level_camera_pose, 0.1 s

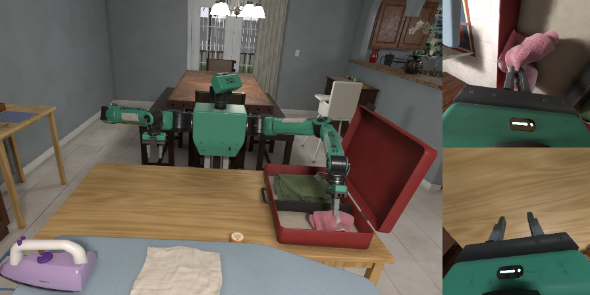R -305 652 1324, 0 100 0, 100 0 0, 48. L 525 712 986, -1 90 -44, 4 44 90, 8. Base. Camera 1633, 2 41 91, 100 -6 0
R424663581500600500600500500048 L631678497499590456504544590008 B500500500

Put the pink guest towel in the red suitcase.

L631682501499591458504542591005
